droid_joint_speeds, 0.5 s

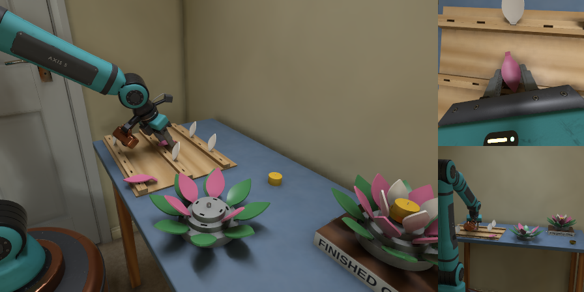R joints 6 -12 134 15 31 150, 575 -20 27, 48 9 -87, 23 -97 3, 38. Camera 204 -792 406, 56 71 -42, 79 -61 2

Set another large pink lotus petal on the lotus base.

[0.03, -0.09, -0.13, -0.06, 0.21, 0.04, 0.67]
